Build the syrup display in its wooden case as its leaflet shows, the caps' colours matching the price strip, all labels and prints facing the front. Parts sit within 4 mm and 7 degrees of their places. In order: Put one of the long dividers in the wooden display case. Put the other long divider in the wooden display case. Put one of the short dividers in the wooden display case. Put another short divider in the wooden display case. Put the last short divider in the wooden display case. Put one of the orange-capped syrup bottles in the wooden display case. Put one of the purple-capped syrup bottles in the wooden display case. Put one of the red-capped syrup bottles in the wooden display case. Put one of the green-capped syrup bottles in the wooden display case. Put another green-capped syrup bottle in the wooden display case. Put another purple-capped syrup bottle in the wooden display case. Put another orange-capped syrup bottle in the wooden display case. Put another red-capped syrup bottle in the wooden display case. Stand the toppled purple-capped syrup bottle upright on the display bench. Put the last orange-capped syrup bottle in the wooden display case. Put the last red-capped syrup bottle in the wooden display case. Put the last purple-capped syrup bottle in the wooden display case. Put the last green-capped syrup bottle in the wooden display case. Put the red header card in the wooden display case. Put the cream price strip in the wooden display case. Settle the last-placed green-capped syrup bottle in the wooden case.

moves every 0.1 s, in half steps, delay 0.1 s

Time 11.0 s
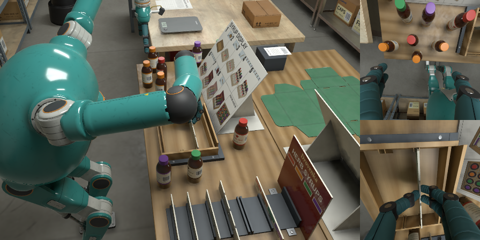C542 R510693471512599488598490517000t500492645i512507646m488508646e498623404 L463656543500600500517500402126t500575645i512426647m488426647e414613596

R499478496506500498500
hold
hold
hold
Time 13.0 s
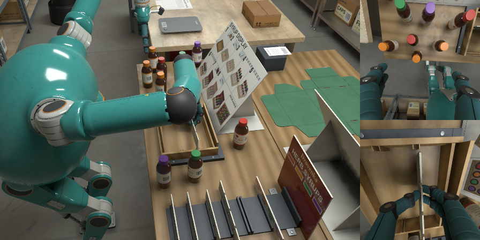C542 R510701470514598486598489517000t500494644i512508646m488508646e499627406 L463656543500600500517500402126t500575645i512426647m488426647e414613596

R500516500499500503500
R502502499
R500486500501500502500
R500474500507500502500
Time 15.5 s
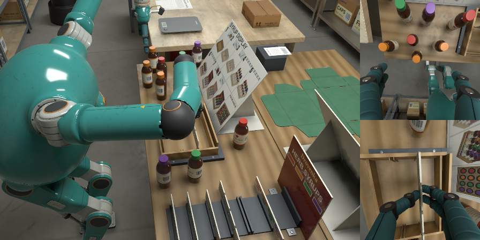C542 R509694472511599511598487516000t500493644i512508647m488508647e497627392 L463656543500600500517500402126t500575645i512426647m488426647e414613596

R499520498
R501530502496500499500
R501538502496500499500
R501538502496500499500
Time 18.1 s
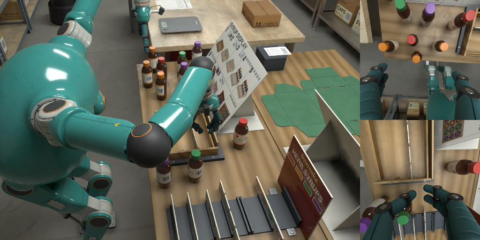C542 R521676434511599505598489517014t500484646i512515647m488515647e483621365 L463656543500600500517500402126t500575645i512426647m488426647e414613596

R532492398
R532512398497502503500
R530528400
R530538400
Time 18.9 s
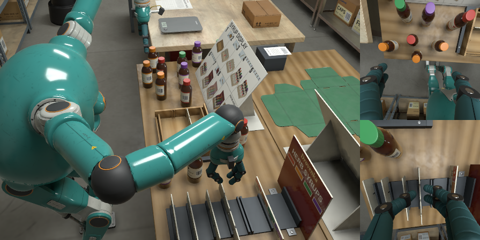C542 R533685391508600502598492517014t500484646i512515647m488515647e468626347 L463656543500600500517500402126t500575645i512426647m488426647e414613596

R507540476
R502522495
R500508500
hold
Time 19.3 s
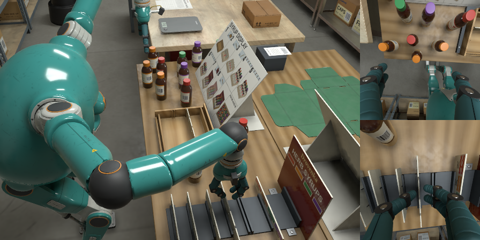C542 R535692386508600502598492517014t500484646i512515647m488515647e467628346 L463656543500600500517500402126t500575645i512426647m488426647e414613596

hold
R500518500
R501538502
R501544502
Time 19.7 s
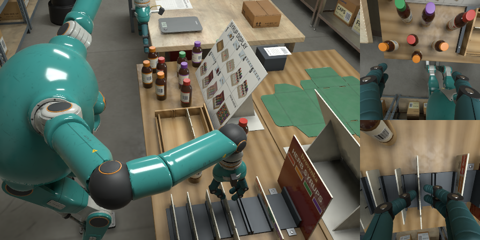C542 R535696386508600502598492517014t500484646i512515647m488515647e468629346 L463656543500600500517500402126t500575645i512426647m488426647e414613596

R500534500t500505500i500495500m500495500
R500524500t500506500i500494500
R500514500t500506500i500494500m500494500
R500508500t500506500i500494500m500494500
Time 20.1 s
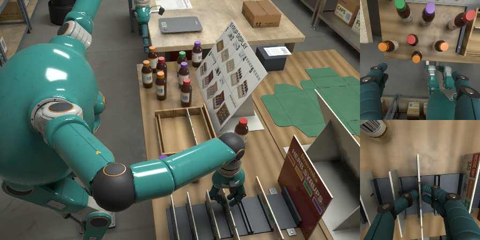C542 R535701386508600502598492517005t500489646i512511647m488511647e468630346 L463656543500600500517500402126t500575645i512426647m488426647e414613596

Rt500505500i500494500m500494500
Rt500503499i500497499m500498499
Rt500507496i500495497m500495497
Rt500511493i500492495m500492495
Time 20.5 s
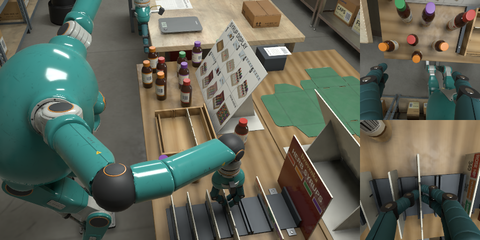C542 R535702386508600502598492517000t500492646i512508647m488508647e468631346 L463656543500600500517500402126t500575645i512426647m488426647e414613596

Rt500512494i500491496
R500496500i500490496m500491496
R500484500i500491496
R501466502
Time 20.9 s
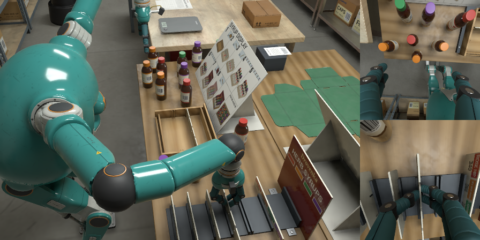C542 R535701386508600502598492517000t500492645i512507647m488508646e468630346 L463656543500600500517500402126t500575645i512426647m488426647e414613596

R500444513
R504430530
R508440559e526482527
R511456585e542486540
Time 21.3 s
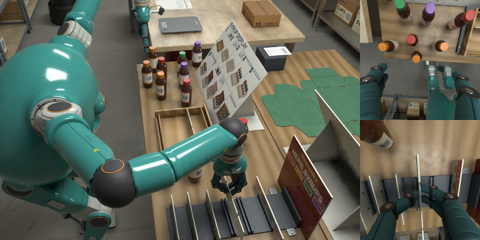C542 R536688393508600502598492517000t500492645i512507646m488508646e471627348 L463656543500600500517500402126t500575645i512426647m488426647e414613596

R511464598e550488550
R508468601503500501500e549488555
R499468600
R490472597
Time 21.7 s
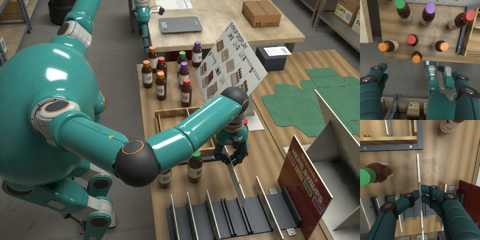C542 R538682412507600503598492517000t500492645i512507646m488508646e478625357 L463656543500600500517500402126t500575645i512426647m488426647e414613596

R480480598
R469490598502500499500
R463496598e526488548
R458500596503500501500e524486551
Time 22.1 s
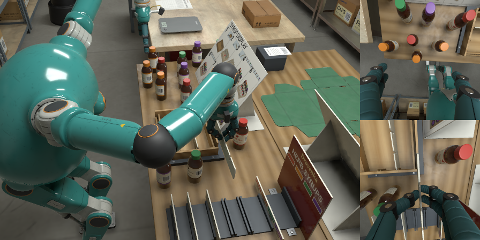C542 R532678433508600503598492517000t500492645i512507646m488508646e486624368 L463656543500600500517500402126t500575645i512426647m488426647e414613596

R449502590
R440504583
R432506577503500501500
R426506573
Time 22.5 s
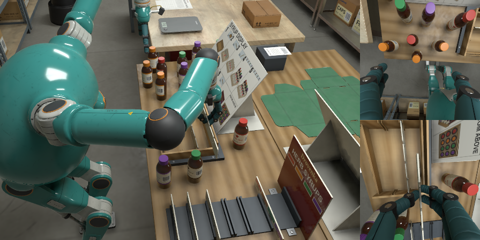C542 R521679452508600504598492517000t500492645i512507646m488508646e491621378 L463656543500600500517500402126t500575645i512426647m488426647e414613596

R419506565e510488541
R417508559e508484540
R423518551503500501500e508490540
R436526542e510502535
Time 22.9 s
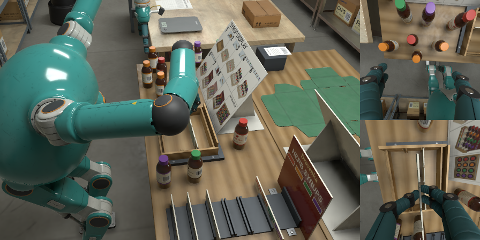C542 R502681467508600505598492517000t500492645i512507646m488508646e494619390 L463656543500600500517500402126t500575645i512426647m488426647e414613596

R460534525e509508525
R484532510e507512513
R496522501
hold
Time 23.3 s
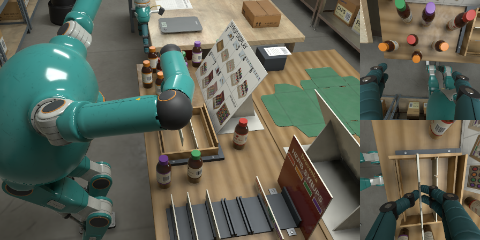C542 R496687470507600505598492517000t500492645i512507646m488508646e495620393 L463656543500600500517500402126t500575645i512426647m488426647e414613596

R500500500
hold
R500500500
R500506500499500498500
R500512500499502496500
R500516500
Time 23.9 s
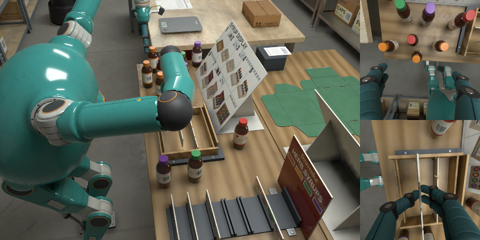C542 R496688471508600506598492517000t500492645i512507646m488508646e495621393 L463656543500600500517500402126t500575645i512426647m488426647e414613596

R499518498
R501514496
R502510493
R502512495
